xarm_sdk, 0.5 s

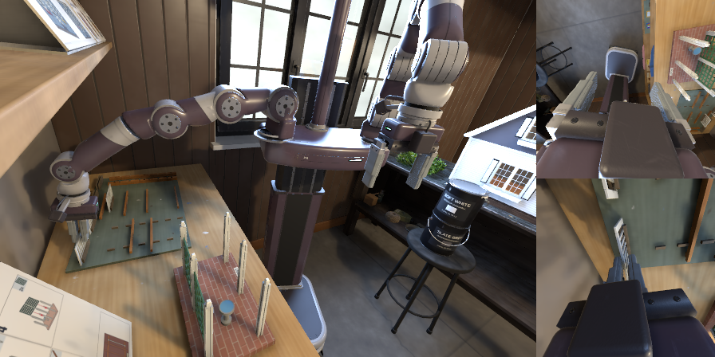R 208 -753 918, 3 -10 -99, -27 96 -10, 13. L 414 1 1243, 0 0 -100, 0 -100 0, 94. Base. Camera 814 -340 1448, -87 17 -46, 14 98 11
right.set_servo_cartesian([208.3, -752.8, 917.9, -174.1, 0.3, -164.3])
right.set_gripper_position(119)
left.set_servo_cartesian([414.3, 0.8, 1243.4, -179.9, 0.1, 0.0])
left.set_gripper_position(850)
base.move(0.0, 0.0, 0.0)

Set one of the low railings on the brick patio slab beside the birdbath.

right.set_servo_cartesian([208.3, -753.6, 917.4, -174.2, 0.2, -164.3])
right.set_gripper_position(3)
left.set_servo_cartesian([414.4, 0.3, 1243.3, -179.9, 0.1, 0.0])
base.move(0.2, 0.1, 0.0)
